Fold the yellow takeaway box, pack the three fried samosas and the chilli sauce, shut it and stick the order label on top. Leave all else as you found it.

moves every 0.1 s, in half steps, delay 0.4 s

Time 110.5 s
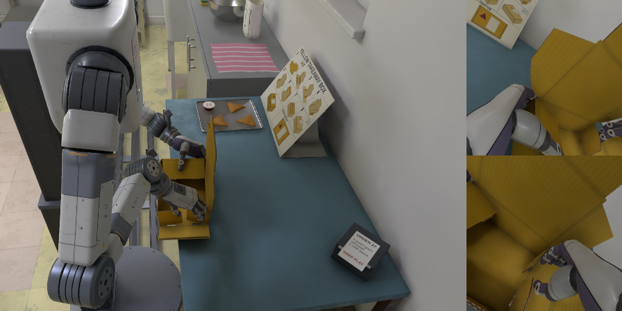C542 R479722424500600500598500519040t516528625i520580627m504587625r487591622l472592608e440667337 L485727479522527406404489474096t516510623i520401626m504393625r487393621l471395602e384669533

R499500502l500499500 L499500502500500500500t494498500i500499500
R500496496500494500500
R500490486500484500500 Lt497499500
R499486478501474498500 Lt496498500i500501500
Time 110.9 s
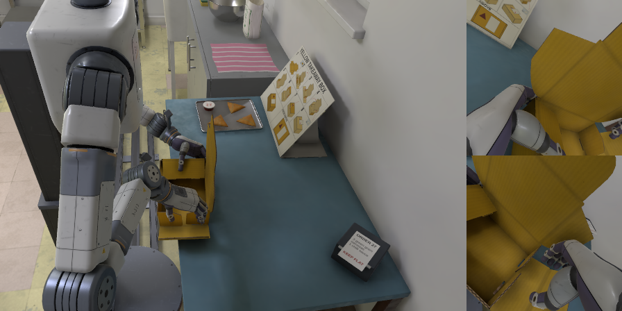C542 R480719421501600501596499529059t515510625i521584625m504585625r487585622l472587609e442661330 L485727479522527406404489474096t518509623i521401626m504393625r487393621l471395602e384669533

R500480474502466497500
R501480468502462497500 Li500500499
R502482466502460497500
R502488463504460498500 Lt498499500i501500500
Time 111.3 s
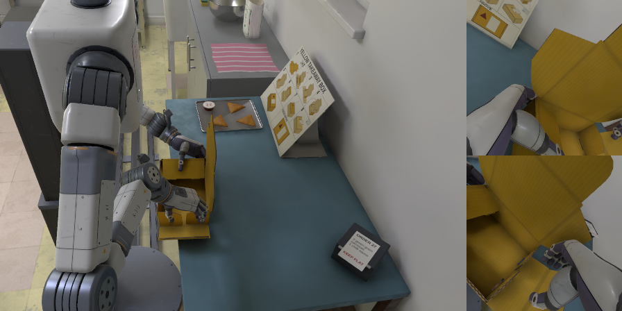C542 R480717418501600501592498539059t515510625i521584625m504585625r487585622l472587609e445656326 L485727479522527406404488474096t517509623i521399626m504393625r487393621l471395602e384669533

R503494462507462497500 Lt496499499i500502501
R504498460508462498500 Lt497499500i500504502
R505502458509462496500 Lt498499500
R505502458509462496500 Lt497499500i500502500
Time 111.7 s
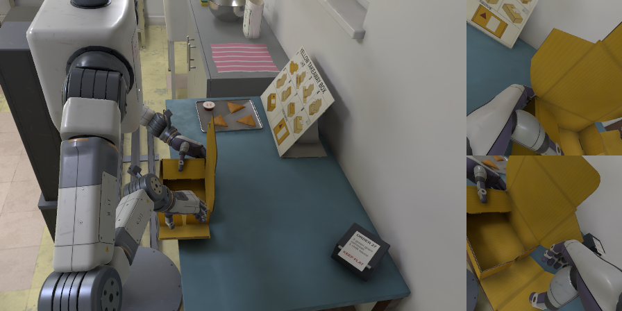C542 R480713411503600503577495563059t515510625i521584625m504585625r487585622l472587609e451639315 L485727479522527406404488474096t516508623i521399625m504393625r487393621l471395602e384669533

R503504457509460496500 Lt497498500i500501500
R505502458508460495500 Lt496498500i500498499
R505502458508462498500 Lt497498500i500498499
R506502461508462498500 Li500498499
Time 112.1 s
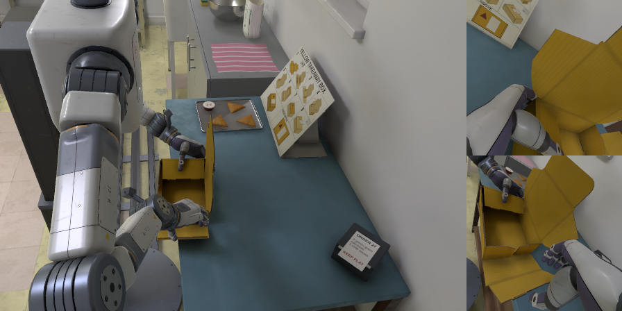C542 R481713403504599510557489581059t515510625i521584625m504585625r487585622l472587609e455622310 L485727480522527406404488474096t516510623i521402627m504393625r487393621l471395602e384669533

R504504460508462498500 Lt499499500
R503504457507462497500 Lt501499500
R503504457507460497500 Lt498499500i500496499
R505504458509460496500 Lt495498500i500495499
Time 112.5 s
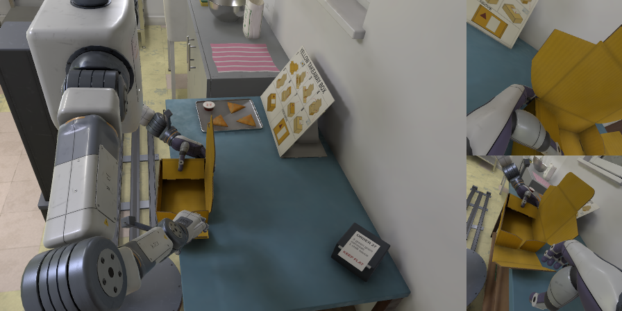C542 R482714395503598517532483593059t515510625i521584625m504585625r487585622l472587609e457612308 L485727479522527406404488474096t516509623i521401626m504393625r487393621l471395602e384669533

R505504458508462498500 Li501495499
R503502469506472499500
R502500485503484499500 Lt497499500
Lt498499500
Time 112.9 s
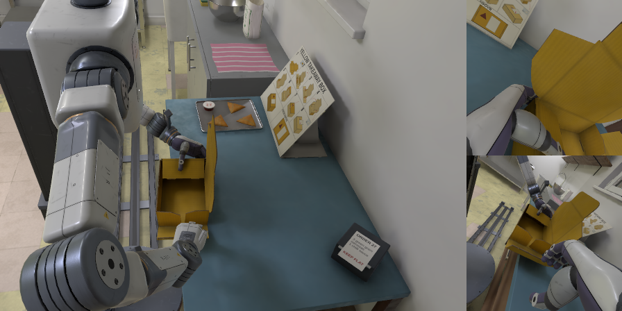C542 R482714386500597523503477597059t515510625i521584625m504585625r487585622l472587609e457610308 L485727479522527406404489474096t517509623i521397625m504393625r487393621l471395602e384669533

Lt496498500
Lt497499500
R497506501500502500500
R491532504507512500500 Lt496499500
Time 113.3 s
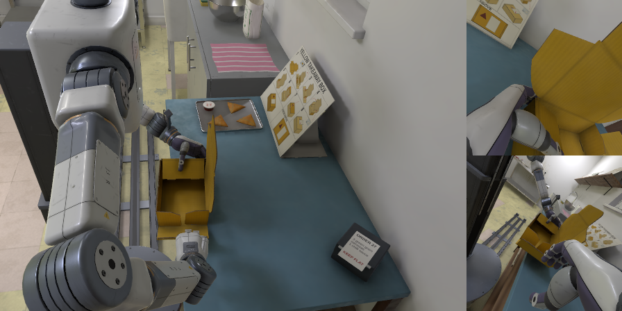C542 R483714382497597526490474596059t515510625i521584625m504585625r487585622l472587609e458611308 L485727479522527406404488474096t516509623i521394624m504393625r487393621l471395602e384669533

R481560507513520501500 Lt497499500i500501500
R479574511516526501500
R481568514514526500500 Lt498499500
R484548521511526498500 Lt496498500
R486528529508526498500 Lt497498500i500499500
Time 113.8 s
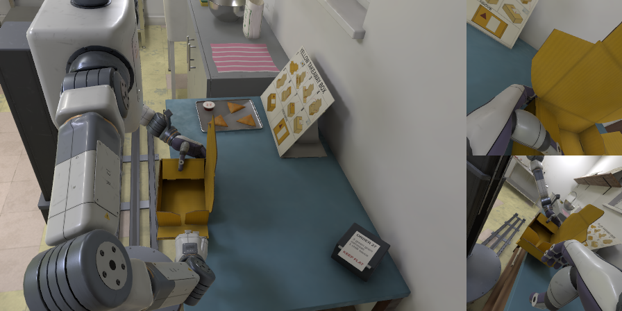C542 R482719382498596529495471596059t515510625i521584625m504585625r487585622l472587609e457616309 L485727480522527406404488474096t516509623i521394624m504393625r487393621l471395602e384669533

R487506539506524499500 Lt501499500i500501501
R487490546504524498500 Lt498499500i500501501
R490474546501522498500 Lt496499500i500501500
R489466543500520500500 Lt496499500
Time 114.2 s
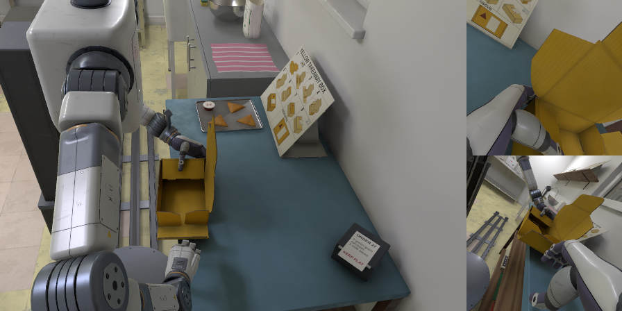C542 R478731386505592538512462591059t515510625i521584625m504585625r487585622l472587609e454627311 L485727479522527406404489474096t516509623i521395624m504393625r487393621l471395602e384669533

R488462545499520502500 Lt495498500i500499500
R488466549497520501500 Lt496498500i500497499
R489468552494518501500
R489470555492516502500 Li500498499
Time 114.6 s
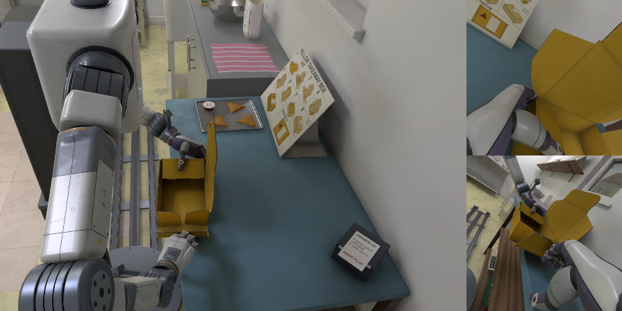C542 R476728396512591539527459587059t515510625i521584625m504585625r487585622l472587609e448628311 L485727480522527406404489474096t517509623i521396625m504393625r487393621l471395602e384669533

R493474557490510505500
R496480559487502506500i500501500 Lt501499500
R502486560488488504500 Lt496499500
R505492560492476502500 Lt497499500
